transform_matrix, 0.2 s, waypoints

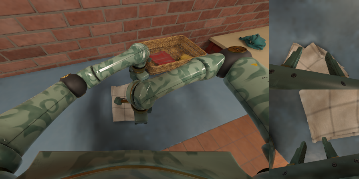R 301 -21 62, 0 0 -100, 100 5 0, 44. L 496 -20 61, -1 0 -100, -81 -58 1, 64. Base. Head 0 56. Camera 164 0 496, 56 0 -83, 0 -100 0
right matrix: -0.051 0.999 0.001 0.301 0.999 0.051 0.002 -0.021 0.002 0.002 -1.000 0.062; gripper: 0.044
left matrix: 0.581 -0.813 -0.010 0.496 -0.814 -0.581 -0.002 -0.020 -0.004 0.010 -1.000 0.061; gripper: 0.064
base: 0.000 0.000 0.000
head: 0.001 0.978

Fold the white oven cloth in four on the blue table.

right matrix: -0.052 0.998 0.018 0.300 0.999 0.052 0.010 -0.020 0.009 0.019 -1.000 0.042
left matrix: 0.500 -0.866 -0.011 0.490 -0.866 -0.500 -0.002 -0.018 -0.004 0.010 -1.000 0.040; gripper: 0.062
